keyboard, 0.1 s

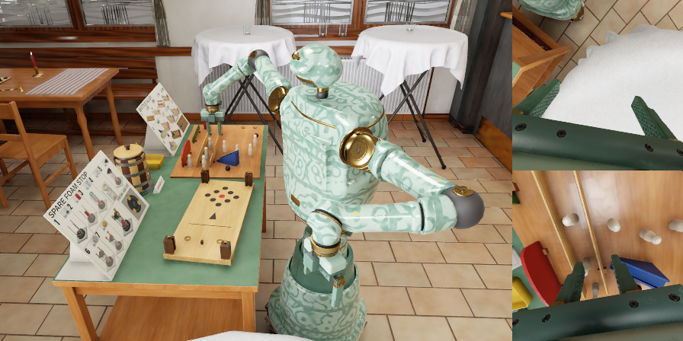R -223 809 1756, -1 100 -1, 100 1 -6, 42. L 151 743 691, 0 100 0, 45 0 -89, 110. Base. Camera 942, -1 51 86, 100 2 0

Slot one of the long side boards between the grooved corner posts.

R> f1 w22
